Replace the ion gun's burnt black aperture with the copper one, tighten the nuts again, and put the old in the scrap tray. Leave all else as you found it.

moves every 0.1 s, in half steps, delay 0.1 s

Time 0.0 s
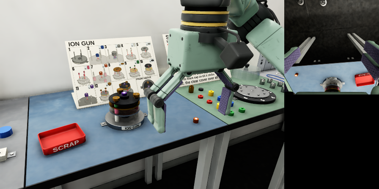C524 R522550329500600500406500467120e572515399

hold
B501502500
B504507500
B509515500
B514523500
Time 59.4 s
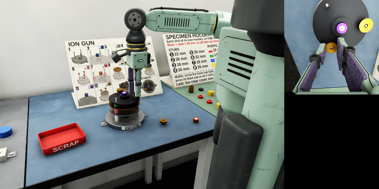C524 R497578427500600500456500590023e585525412

R501500498500386500500e498540514
R501500498500386500500
R500500500498382499500e496538514
R500500500498384499500e498514506
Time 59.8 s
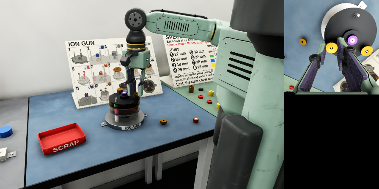C524 R497578427500600500404500528023e585533415

R500500500500386500500e500500500
R500500500500384500500e500500500
R500500500500384500500e501496498
R500500500500386500500e499504502
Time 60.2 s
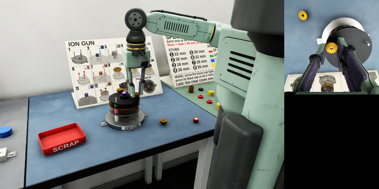C524 R497578427500600500415500448023e585533415

R500500500500384500500e501494498
R500500500500386500500e500498500
R500500500500386500500e499506502
R499500502500384500500e500500500
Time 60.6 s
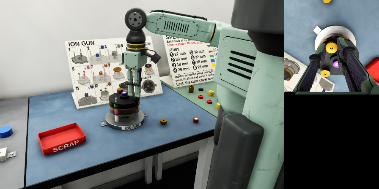C524 R497578427500600500482500402023e585534415

R499500502500388500500e497502501
R497500501500386500500e499490497
R498500499500386500500e500498500
R498500499500386500500e498508504
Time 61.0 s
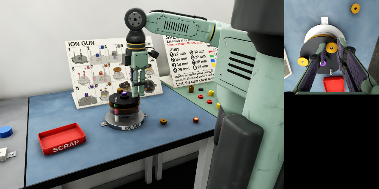C524 R497578427500600500560500420023e584533415

R498500499500384500500e500500500
R498498499500388500500e502504501
R498498499499388502500e501494498
R498498499499384502500e500500500
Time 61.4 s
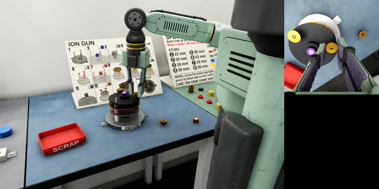C524 R497577427500600500600500492023e584533415

R498498499500386500500e499506502
R498498499502384501500e501496498
R499498497499386502500e502504501
R499498497499394502510
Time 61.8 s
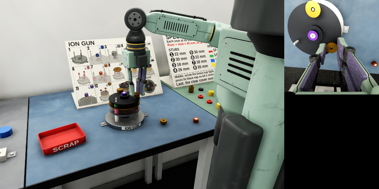C524 R497577427500600500573500568023e584534415

R499498497500430500507
R498500499500474500500
hold
hold
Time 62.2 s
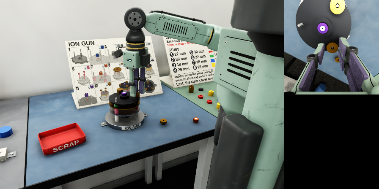C524 R496577427500600500549500587030e583537416

hold
hold
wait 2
R500492500500546500500e506476492
R500486500500592500500e508458486
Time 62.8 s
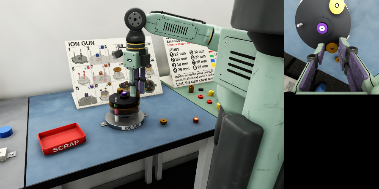C524 R496577427500600500559500581030e584535416

R500486500500612500500e506456485
R500492500500612500500e504458484
R500496500500616500500e505456483
R499498502500614500500
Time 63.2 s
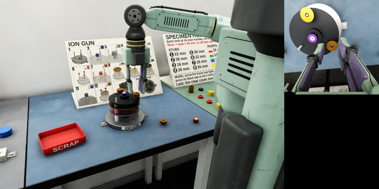C524 R496575427500600500599500510030e585526412

R500500500500612500500
R502500501500612500500e502490494
R500498500500614500500e502504501
R499500502500614500500e500502500
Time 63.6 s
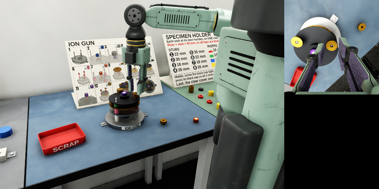C524 R497575427500600500582500442030e585522411

R500500500500614500500e500502500
R502500501500614500500e500500500
R502500501500614500500e501504503
R500500500500614500500e500500500
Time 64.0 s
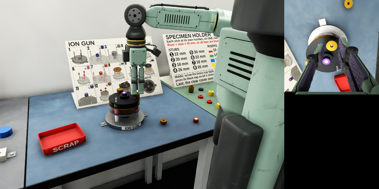C524 R497575427500600500501500400030e585523411

R501500498500612500500e500502500
R501500498500614500500e501498498
R500500500500614500500e499502502
R500500500500616500500e500500500
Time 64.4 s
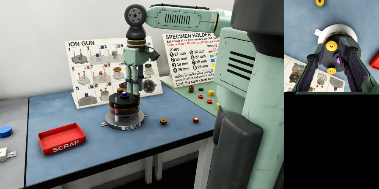C524 R497575427500600500427500432030e585523411

R500500500500616500500e499504502
R501500498500614500500e500500500
R500500500500614500500e502504501
R500500500500616500500e500500500
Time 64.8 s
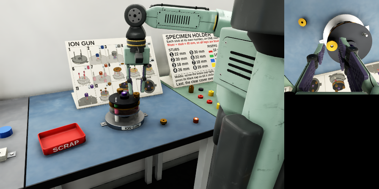C524 R497575427500600500400500509030e585523411

R500502500499614502500
R499506497500614500500e503498499
R501510498500612500500
R500514500500606500488
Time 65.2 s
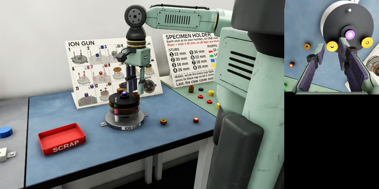C524 R497576427500600500439500580030e585522411

R500510500500568500500
R500504500500526500500
hold
hold
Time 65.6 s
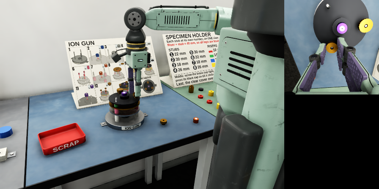C524 R497577427500600500467500594023e585520409

hold
R500500500500500500495
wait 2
R502500501500452500500
R502500501500406500500e503534514
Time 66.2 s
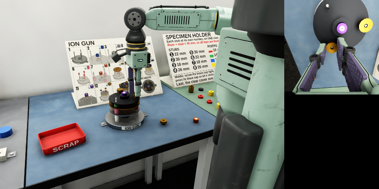C524 R497577427500600500464500593022e585522410

R502500501500386500500
R502500501500386500500e497540516
R502500501500386500500
R500500500500386500500e496538514
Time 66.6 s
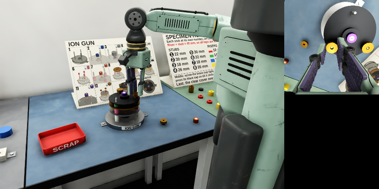C524 R497577427500600500407500537022e585530414

R500500500500386500500e496526509
R499500502500386500500e500500500
R499500502500388500500
R499500502500384500500e500500500
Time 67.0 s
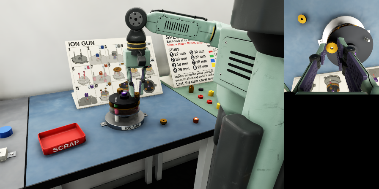C524 R497577427500600500410500456022e585534415

R499500502500388500500e501494498
R500500500500384500500e500498500
R500500500500386500500e501494498
R498500499500386500500e497506503
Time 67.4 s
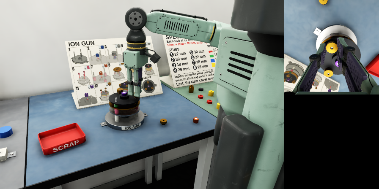C524 R497577427500600500462500408022e585534415

R498500499500388500500e497502501
R498500499500386500500e500498500
R498500499500386500500e500500500
R498500499500386500500e501494498
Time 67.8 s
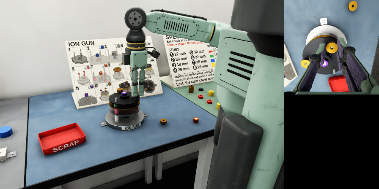C524 R497577427500600500552500414022e584533415

R498500499500384500500e502504501
R499500497500384500500e503492497
R501500498499388502500e503500499
R501500498499386502500e502506501
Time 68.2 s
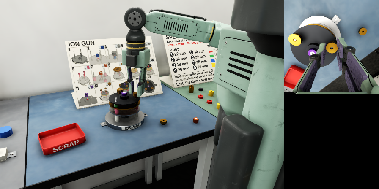C524 R496577427500600500598500482022e584533415

R501500498500386500500e500500500
R501500498500386500500e499506502
R501500498500386500500e498514504
R501500498500394500510e500500500
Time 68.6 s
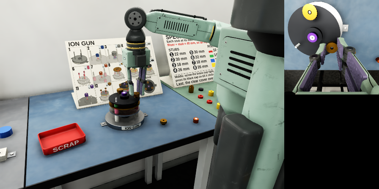C524 R496577427500600500580500561022e584534415

R501500498500432500508
hold
hold
R500500500500500500500
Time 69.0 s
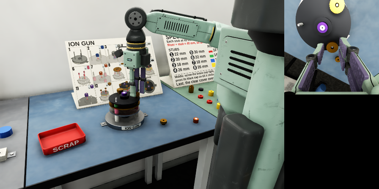C524 R497577427500600500549500587033e584534415

R500498500e499492497
hold
hold
hold
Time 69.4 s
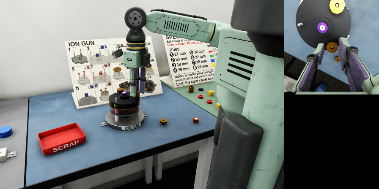C524 R497577427500600500549500587031e584533415

R499494502500546500500
R499488502500592500500e503464488
R499486502500612500500e503450482
R502492501500614500500e503454482
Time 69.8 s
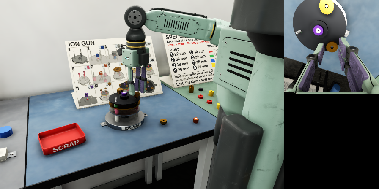C524 R496575427500600500581500559031e585527413

R500496500500614500500
R500500500500614500500e500490496
R500500500500614500500
R499500502500614500500e501506503
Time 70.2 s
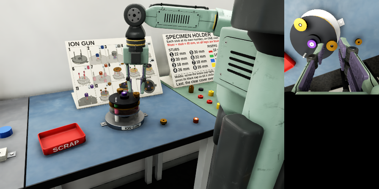C524 R496575427500600500598500480031e585523411

R500498500500614500500
R500500500500612500500e501506503
R502500501500614500500
R500500500500614500500e502504501
